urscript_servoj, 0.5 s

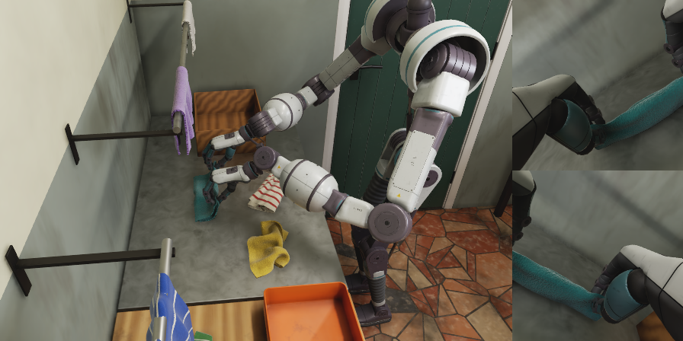R joints 34 29 -51 104 -8 -64 60, 699 -64 875, 35 0 -94, 94 0 35, 3, tips 21 52 151, 29 74 154, 6 75 153. L joints 30 33 -44 106 -5 -61 55, 700 135 875, 34 1 -94, -94 -1 -34, 3, tips 23 -47 152, 30 -71 155, 6 -71 154. Torso joints 566. Base. Camera 666 1351 1913, -7 -79 -60, -100 10 -1
servoj([0.6006, 0.5018, -0.8858, 1.8206, -0.1454, -1.1230, 1.0447]) # right
rq_move(249) # right
set_thumb([0.021, 0.052, 0.151]) # right
set_index([0.029, 0.074, 0.154]) # right
set_middle([0.006, 0.075, 0.153]) # right
servoj([0.5282, 0.5763, -0.7637, 1.8483, -0.0791, -1.0638, 0.9564]) # left
rq_move(248) # left
set_thumb([0.023, -0.047, 0.152]) # left
set_index([0.030, -0.071, 0.155]) # left
set_middle([0.006, -0.071, 0.154]) # left
set_torso([0.566])
set_base([0.000, 0.000, 0.0000])

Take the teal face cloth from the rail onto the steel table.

servoj([0.4905, 0.5061, -0.8921, 1.8322, -0.3813, -1.0310, 1.1557]) # right
rq_move(254) # right
set_thumb([0.023, 0.063, 0.147]) # right
set_index([0.029, 0.064, 0.150]) # right
set_middle([0.006, 0.074, 0.153]) # right
servoj([0.4032, 0.5720, -0.7475, 1.8619, -0.3087, -0.9494, 1.0669]) # left
rq_move(254) # left
set_thumb([0.023, -0.061, 0.147]) # left
set_index([0.030, -0.059, 0.150]) # left
set_middle([0.006, -0.066, 0.152]) # left
